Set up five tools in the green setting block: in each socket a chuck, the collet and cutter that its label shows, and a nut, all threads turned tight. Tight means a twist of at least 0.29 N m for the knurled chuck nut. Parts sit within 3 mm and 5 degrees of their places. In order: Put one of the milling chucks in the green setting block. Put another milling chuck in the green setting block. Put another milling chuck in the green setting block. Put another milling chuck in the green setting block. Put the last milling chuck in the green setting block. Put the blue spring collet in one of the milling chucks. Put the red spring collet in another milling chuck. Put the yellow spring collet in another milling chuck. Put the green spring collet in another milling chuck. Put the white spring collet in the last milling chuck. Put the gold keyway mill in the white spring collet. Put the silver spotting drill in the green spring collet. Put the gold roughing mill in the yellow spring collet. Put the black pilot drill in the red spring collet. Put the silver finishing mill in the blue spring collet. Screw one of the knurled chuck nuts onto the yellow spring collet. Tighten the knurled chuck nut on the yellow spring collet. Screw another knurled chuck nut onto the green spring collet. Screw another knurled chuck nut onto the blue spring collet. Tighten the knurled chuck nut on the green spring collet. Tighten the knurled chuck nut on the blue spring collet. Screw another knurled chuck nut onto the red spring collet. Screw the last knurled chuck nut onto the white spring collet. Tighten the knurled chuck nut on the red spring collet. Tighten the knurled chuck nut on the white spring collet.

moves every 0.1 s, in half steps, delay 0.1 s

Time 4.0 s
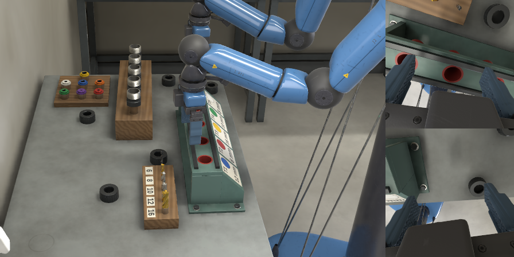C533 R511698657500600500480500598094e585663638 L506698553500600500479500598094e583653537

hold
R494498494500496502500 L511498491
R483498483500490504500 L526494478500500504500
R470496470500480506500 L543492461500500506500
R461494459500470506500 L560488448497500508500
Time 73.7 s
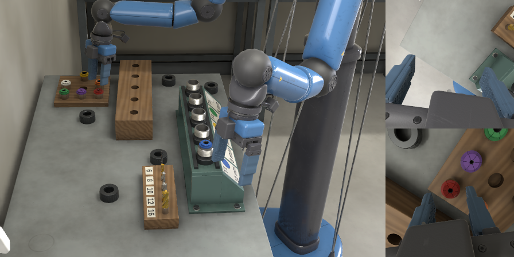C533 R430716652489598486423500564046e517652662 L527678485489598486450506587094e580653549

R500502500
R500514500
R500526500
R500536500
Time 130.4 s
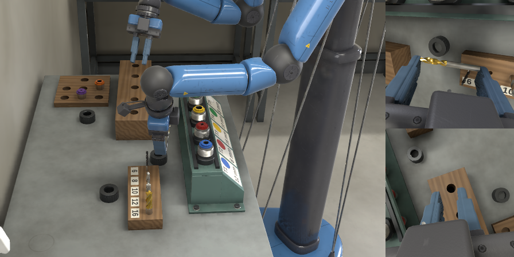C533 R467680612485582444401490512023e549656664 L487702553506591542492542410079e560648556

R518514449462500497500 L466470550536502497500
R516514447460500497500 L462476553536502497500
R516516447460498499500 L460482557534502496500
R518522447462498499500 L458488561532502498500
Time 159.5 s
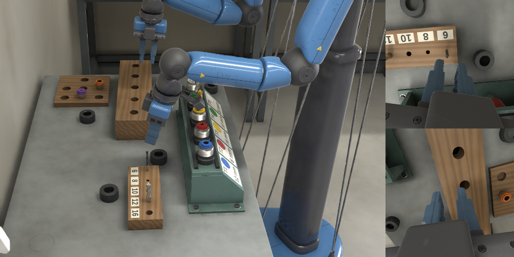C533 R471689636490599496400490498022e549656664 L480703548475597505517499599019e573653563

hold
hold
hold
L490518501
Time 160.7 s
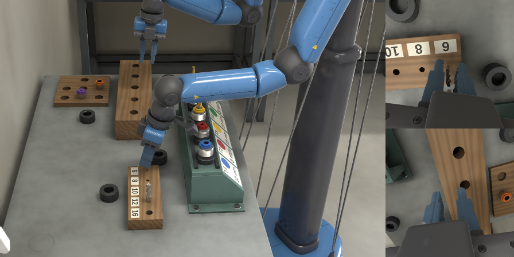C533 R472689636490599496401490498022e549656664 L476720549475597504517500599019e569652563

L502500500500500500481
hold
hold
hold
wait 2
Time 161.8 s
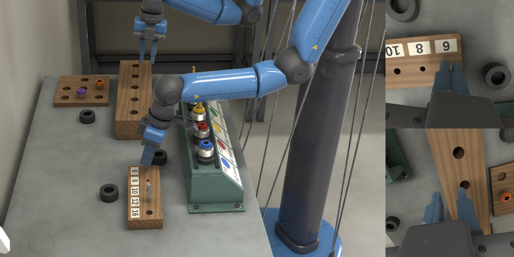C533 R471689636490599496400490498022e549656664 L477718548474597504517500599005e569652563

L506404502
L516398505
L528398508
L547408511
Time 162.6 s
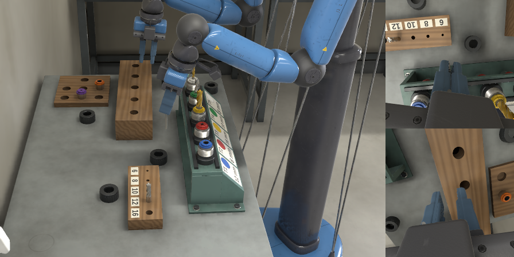C533 R471689636490599496400490498022e549656664 L491680552474596504517500599005e579654565

L590482524
L567500517
L539514509
L518512505
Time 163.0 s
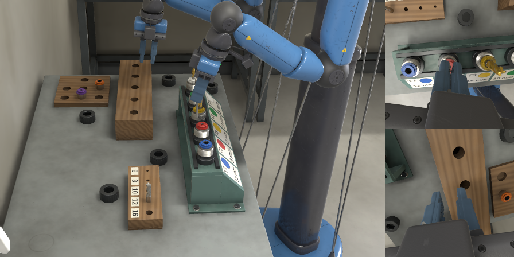C533 R472689637490599496401490498022e549656664 L510676557474597504517500599005e594656568

hold
hold
hold
L502512498500500498500
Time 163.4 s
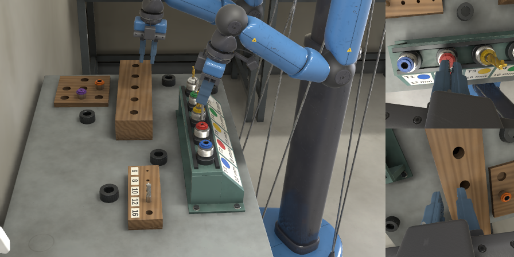C533 R471689636490599496400490498022e549656664 L512677558475597504517500599005e597656569

L502524498
L502524498
L500518500
L500510500
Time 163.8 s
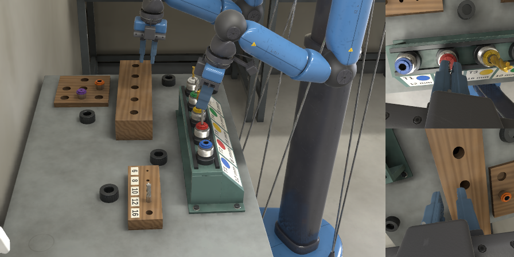C533 R472689636490599496401490498022e549656664 L512681557475597504517500599005e598656569

hold
hold
L500512500
L500526500
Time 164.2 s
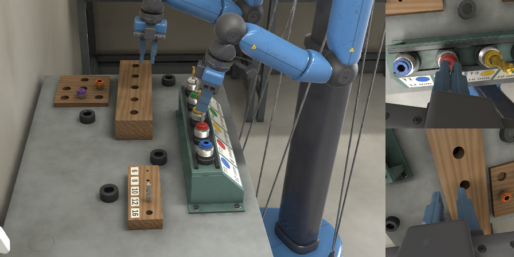C533 R472689636490599496400490498022e549656664 L512683557475597504517500599005e599656569

L500530500
L500528500
L500522500
L500516500500498500515
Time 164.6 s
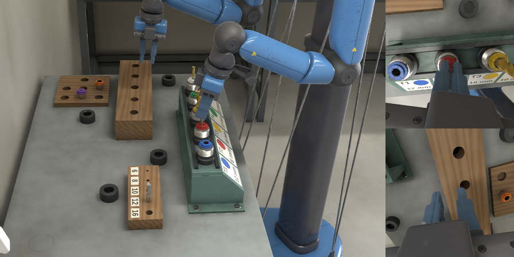C533 R472689636490599496400490498022e549656664 L512689557476597504517500599005e601656570

hold
L500502500
hold
hold
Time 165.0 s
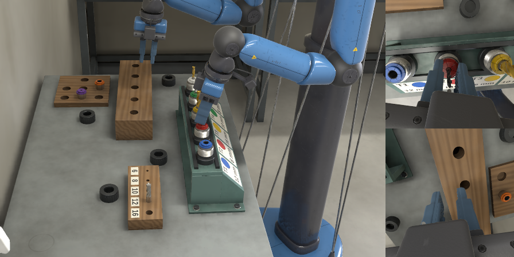C533 R472689637490599496400490498022e549656664 L512691557476597504516500599020e602656570

hold
L500476500
L500450500
L498436498
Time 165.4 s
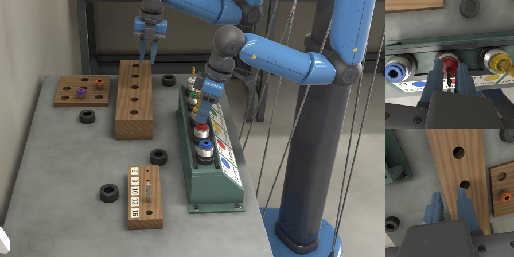C533 R472689636490599496400490498022e549656664 L512689557475597504516500599020e601656570

L493436491500498500500
L480462471500494500500
L466494449500492500505
L454526437500490500500
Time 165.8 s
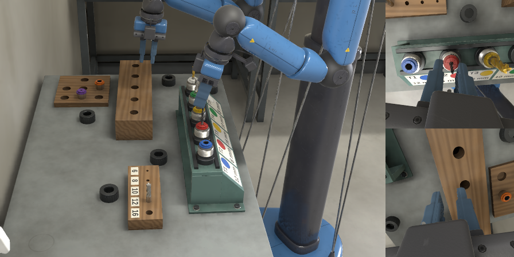C533 R472689637490599496401490498022e549656664 L510677554475597504514500599020e594656568

L449546428500488500500
L447554426500486500500
L449556426500486500500
L449558426498486502500
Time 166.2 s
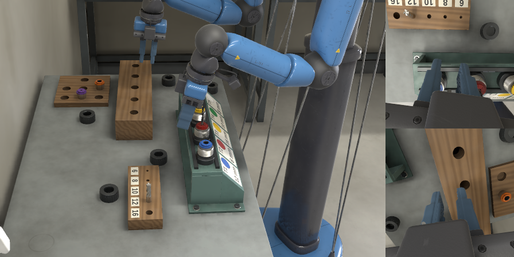C533 R472689636490599496401490498022e549656664 L499686539475597502505499600025e584655564

L451558428498486502500
L453558432498486502500
L458558439498488502500
L471550458500492502500
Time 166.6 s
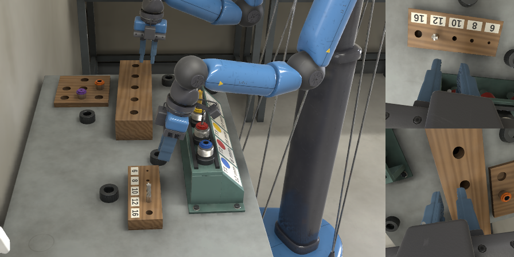C533 R472689637490599496401490498022e549656664 L488698523475597499495500600025e574653558

L484536477500496500500
L495520492498498500500
hold
hold
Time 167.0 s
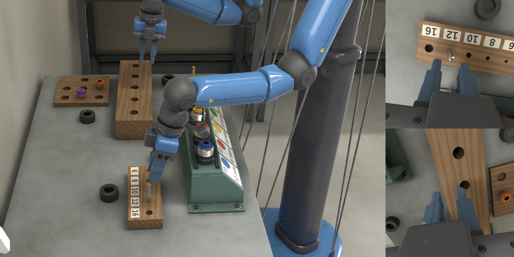C533 R471689636490599496400490498022e549656664 L484707517475597498491500600025e570651555

hold
L488516499
L478534498
L482546499
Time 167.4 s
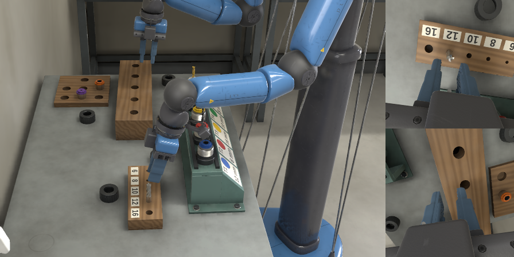C533 R472689637490599496401490498022e549656664 L483708517475597498491500600025e569651555

L492552501
L498542502
L500528500
L502514500
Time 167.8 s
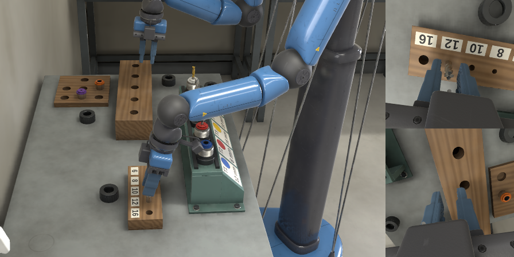C533 R471689636490599496400490498022e549656664 L480719517475597498491500600025e566650553

hold
hold
L500500500500500500475
hold
hold
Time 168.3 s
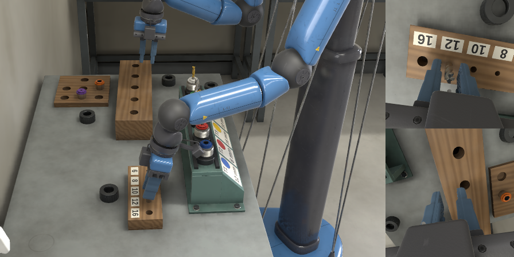C533 R472689636490599496400490498022e549656664 L480721517475597498491500600025e566649553

hold
hold
hold
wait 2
L500478500
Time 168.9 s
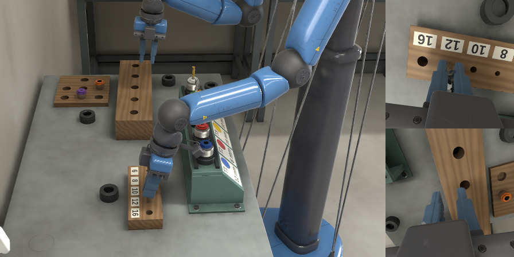C533 R472689636490599496400490498022e549656664 L480721517475597498491500600011e566649553

L500454500
L502432500
L504414502
L510406507
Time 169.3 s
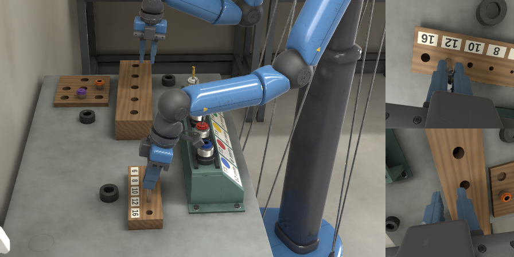C533 R471689636490599496400490498022e549656664 L480712517474597497491500600011e567650554

L517408511
L531414516
L542420523
L556430532
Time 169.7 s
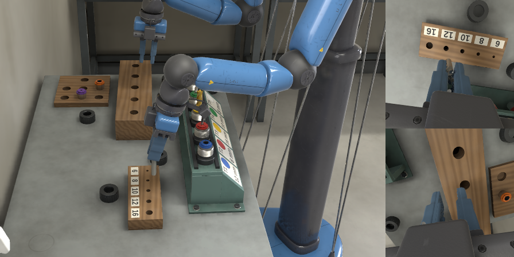C533 R471689636490599496400490498022e549656664 L485691519474597497491500600011e570651556

L567442539
L575458541
L579470544
L577480544
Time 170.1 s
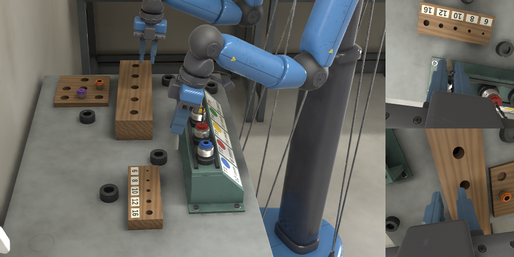C533 R472689636490599496400490498022e549656664 L499678527474597497491500600011e580654560

L569490539
L548504527
L527514516
L512512507
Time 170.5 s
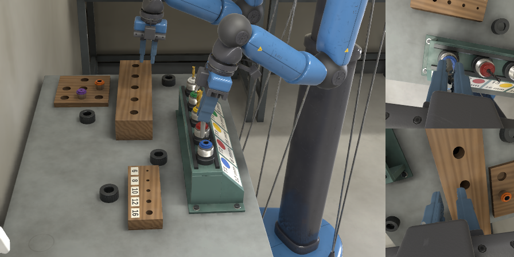C533 R472689637490599496401490498022e549656664 L513676535474597497491500600011e592656567

hold
hold
hold
L502510500
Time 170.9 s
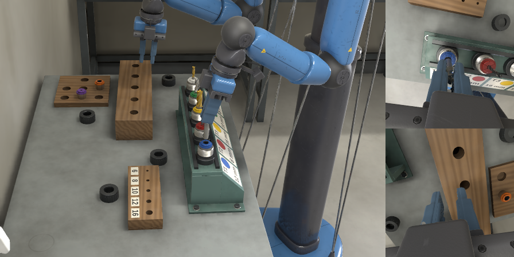C533 R471689636490599496400490498022e549656664 L515678536475597498491500600011e595656568

L502522500500500498500
L500524500
L500518500
hold
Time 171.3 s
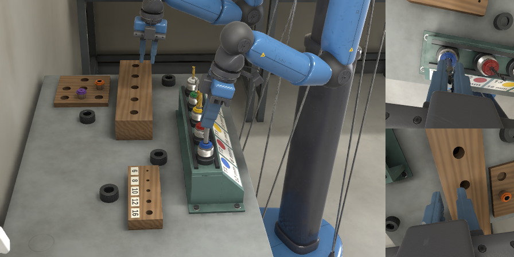C533 R472689637490599496401490498022e549656664 L515681536476597498491500600011e596656568

hold
hold
hold
L500512500
L500526500
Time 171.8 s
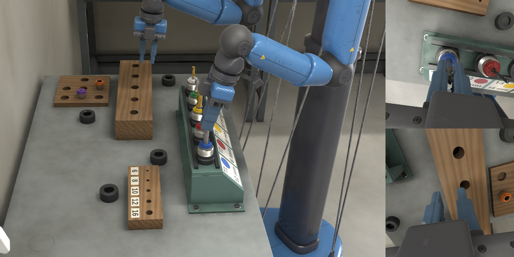C533 R472689636490599496400490498022e549656664 L515683536476597498491500600011e596656568

L500530500
L500528500
L500522500
L500516500500500500515
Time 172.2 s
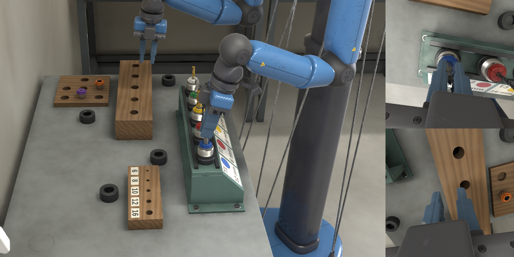C533 R472689636490599496400490498022e549656664 L515689536476597498491500600011e598656569

L500508500
hold
hold
hold
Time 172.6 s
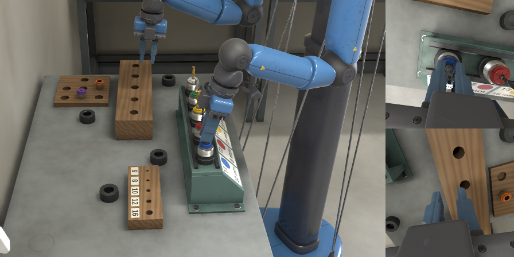C533 R472689637490599496401490498022e549656664 L515691536476597498491500600021e599656570

hold
hold
hold
hold
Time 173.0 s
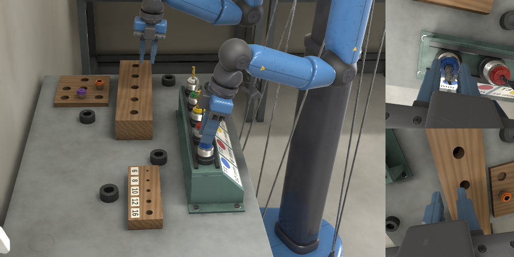C533 R472689636490599496400490498022e549656664 L515691536476597498491500600026e599656570

hold
R484510495500494500500 L500476500
R465524489502486498500 L502452498
R447534484502478496500 L511448493500498498500
R435540481502470496540 L523458484500498494500
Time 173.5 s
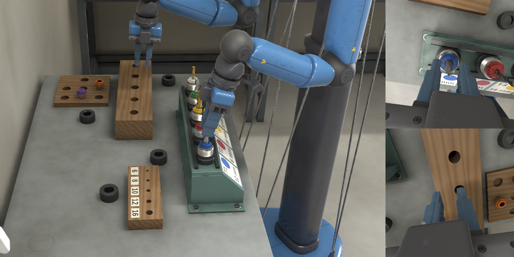C533 R466693635492600497401491490022e545656663 L515684536476597498491500600026e597656569

R435542481502468498540 L551482466499498490500
R439540482502468498540 L574508451497498486500
R443536482502466498540 L584524446495498484500
R445534482502466498540 L580530450495498484500
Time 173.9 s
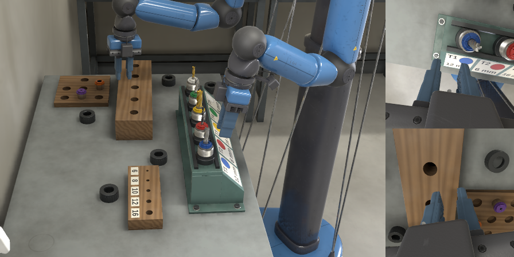C533 R452702631496600497406495466030e532655658 L527682527484599496489502599026e598656570

R447536484502468498529 L559534464497498488500
R445538486502468498500 L532532478499498492500
R441538484502468498500 L513518491
R437540483502468498500 L502506498498500498500
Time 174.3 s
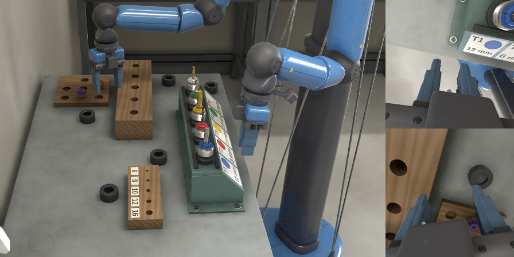C533 R440710627499600498418497443064e518652654 L538689520492599494488505599026e601656572

R437544483504468500500 L500500500
R443546484504472500500
R463540487502480500500
R480530493500486500500
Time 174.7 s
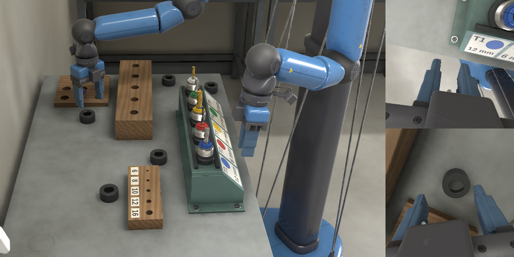C533 R427720624500600500433500426066e502646649 L538689520492599494488505599026e601656573

R494516498
hold
hold
hold
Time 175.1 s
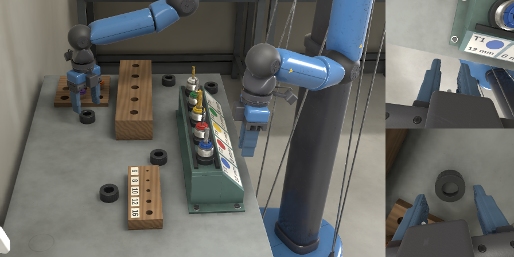C533 R425723623500600500436500423066e498643647 L538689520492599494488505599026e601656573

hold
R500514500
R500530498
R500538498
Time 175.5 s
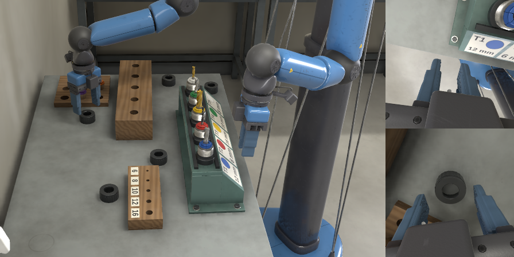C533 R425726623500600500436500423066e498643647 L539689520492599494488505599026e601656573

R500538500
R500532500
R498522500
R500512500
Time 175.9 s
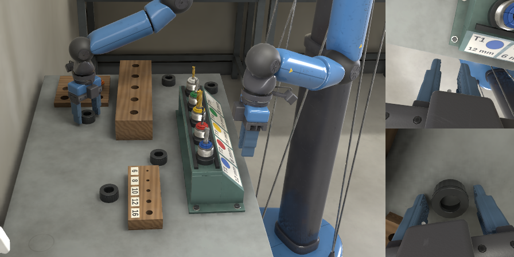C533 R425734623500600500436500423066e494640646 L538689520492599494488505599026e601656573

hold
hold
R502498500500500500472
hold
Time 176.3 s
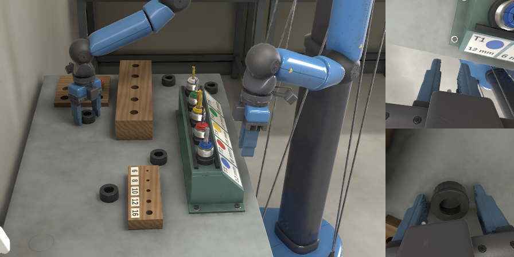C533 R425735623500600500436500423066e492639645 L538689520492599494488505599026e601656573

hold
hold
hold
hold
